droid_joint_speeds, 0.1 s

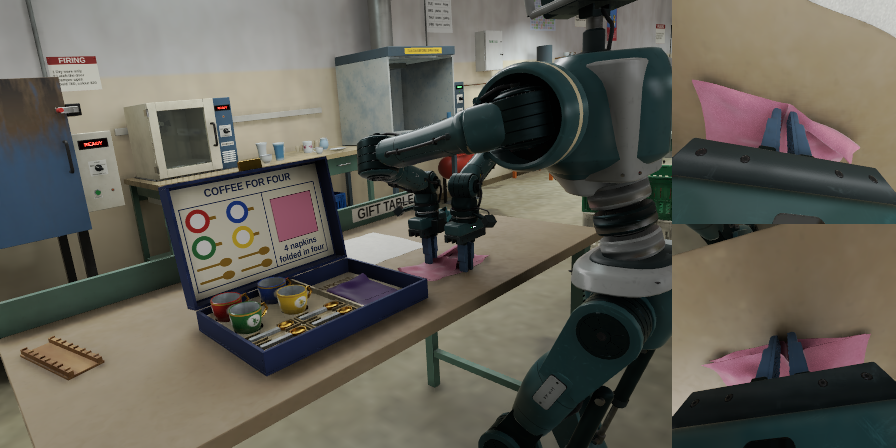R joints 79 13 -112 106 -108 70 -80, 323 2 13, 0 0 -100, 1 100 0, 12. L joints 79 11 -107 82 -96 71 73, 434 3 14, -5 0 -100, 0 -100 0, 10. Torso joints 418. Base. Camera -370 1011 449, 74 -63 -24, -66 -74 -10

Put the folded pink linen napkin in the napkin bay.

[0.00, -0.03, 0.00, -0.04, 0.04, 0.03, -0.02, 0.94, 0.00, -0.01, 0.00, -0.02, 0.02, 0.01, -0.02, 0.94, 0.000, 0.000, 0.000, 0.00]
